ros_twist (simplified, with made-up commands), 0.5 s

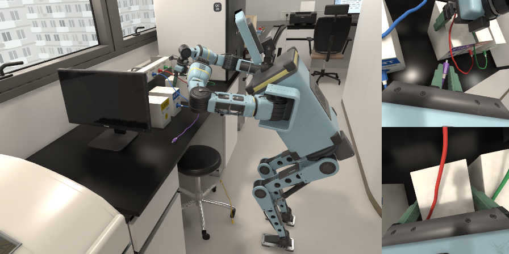R 726 -140 963, 31 2 -95, 5 -100 -1, 110. L 585 -45 995, 48 -52 -70, -49 -83 27, 13. Base. Camera 14 1425 1504, 34 -83 -45, -94 -35 -6

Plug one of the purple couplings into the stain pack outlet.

right_twist: {linear: {x: 0.000, y: 0.000, z: 0.000}, angular: {x: 0.00, y: 0.00, z: 0.00}}
right_gripper: {position: 0.110}
left_twist: {linear: {x: -0.008, y: -0.077, z: -0.057}, angular: {x: -0.08, y: 0.04, z: 0.71}}
left_gripper: {position: 0.000}
cmd_vel: {linear: {x: 0.000, y: 0.000}, angular: {z: 0.000}}
